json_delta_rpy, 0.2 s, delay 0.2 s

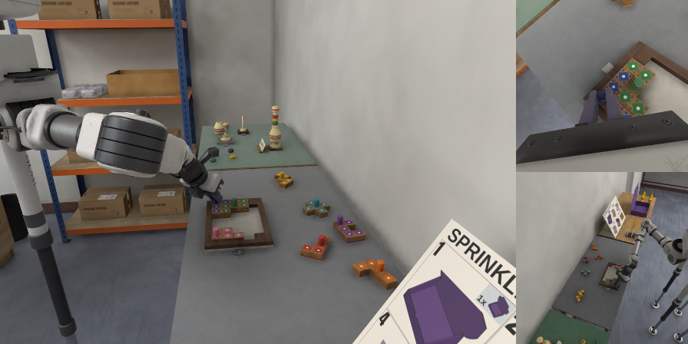R 620 181 46, 40 50 -77, 78 -62 0, 15. Base. Camera 593 -802 507, 15 92 -36, 99 -16 -1

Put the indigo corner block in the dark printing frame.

{"arm": {"grip": 0.23}}
